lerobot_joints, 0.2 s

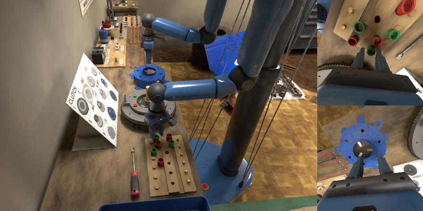R joints 14 -2 108 0 -106 -6, 409 -298 166, 0 0 -100, 14 99 0, 42. L joints -2 -3 90 0 -87 -61, 410 206 57, 0 0 -100, 89 45 0, 34. Torso joints 836. Base. Camera 476 855 742, -9 -78 -63, -99 10 1
{"right_j1.pos": 14.1, "right_j2.pos": -2.1, "right_j3.pos": 108.2, "right_j4.pos": 0.0, "right_j5.pos": -106.1, "right_j6.pos": -5.9, "right_grip.pos": 44, "left_j1.pos": -1.7, "left_j2.pos": -3.4, "left_j3.pos": 89.9, "left_j4.pos": 0.0, "left_j5.pos": -86.6, "left_j6.pos": -61.3, "left_grip.pos": 36, "t1.pos": 836.1, "forward.pos": 0.0, "left.pos": 0.0, "turn_left.pos": 0.0}

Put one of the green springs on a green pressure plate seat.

{"right_j1.pos": 14.1, "right_j2.pos": -2.1, "right_j3.pos": 108.2, "right_j4.pos": 0.0, "right_j5.pos": -106.1, "right_j6.pos": -5.9, "right_grip.pos": 44, "left_j1.pos": -1.7, "left_j2.pos": -2.7, "left_j3.pos": 86.4, "left_j4.pos": 0.0, "left_j5.pos": -83.6, "left_j6.pos": -61.3, "left_grip.pos": 36, "t1.pos": 836.2, "forward.pos": 0.1, "left.pos": -0.1, "turn_left.pos": 0.0}
